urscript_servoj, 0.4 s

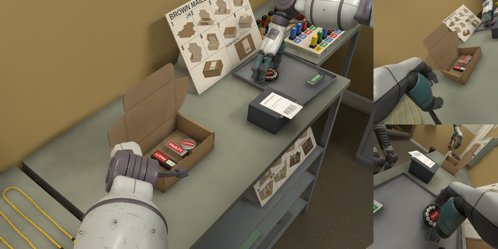R joints 92 56 -77 57 121 -81 -97, 749 -509 32, -1 1 -100, 0 100 1, 90, tips 21 3 153, 30 113 155, 6 113 155. L joints 96 72 -81 122 59 -42 30, 671 249 156, 15 -9 -98, -85 50 -17, 47, tips 22 -24 153, 30 -92 154, 6 -92 155. Torso joints 467. Base. Camera 141 670 952, 48 -56 -68, -76 -65 0
servoj([1.6058, 0.9834, -1.3426, 0.9931, 2.1106, -1.4195, -1.6966]) # right
rq_move(63) # right
set_thumb([0.021, 0.003, 0.153]) # right
set_index([0.030, 0.113, 0.155]) # right
set_middle([0.006, 0.113, 0.155]) # right
servoj([1.6676, 1.2572, -1.4153, 2.1234, 1.0300, -0.7322, 0.5178]) # left
rq_move(155) # left
set_thumb([0.022, -0.024, 0.153]) # left
set_index([0.030, -0.092, 0.154]) # left
set_middle([0.006, -0.092, 0.155]) # left
set_torso([0.467])
set_base([0.000, 0.000, 0.0000])

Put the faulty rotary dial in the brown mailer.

servoj([1.6076, 0.9817, -1.3591, 0.9882, 2.1187, -1.4089, -1.7051]) # right
rq_move(65) # right
set_thumb([0.021, 0.004, 0.153]) # right
set_middle([0.006, 0.112, 0.155]) # right
servoj([1.6655, 1.2567, -1.4167, 2.1222, 1.0288, -0.7303, 0.5180]) # left
set_index([0.030, -0.091, 0.154]) # left
set_middle([0.006, -0.091, 0.155]) # left
set_base([0.000, 0.000, -0.0001])
